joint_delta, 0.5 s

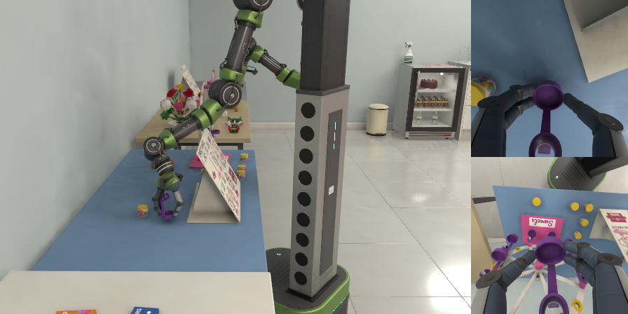R joints -34 -9 135 -37 -104 -113, 389 -79 363, 11 16 -98, -71 71 3, 40, tips 0 -29 145, 12 29 145, -12 28 146. L joints 68 13 53 -37 -85 -50, 164 621 36, -2 9 -100, -99 -11 1, 40, tips 0 28 144, 12 -29 146, -12 -29 146. Torso joints 769. Base. Camera -958 1686 706, 58 -76 -29, -79 -61 0

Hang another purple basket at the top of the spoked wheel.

R601617331504540517485t500509498i500491498m500491498 L337386793505360384484t500489497i500509498m500510498 B500500500
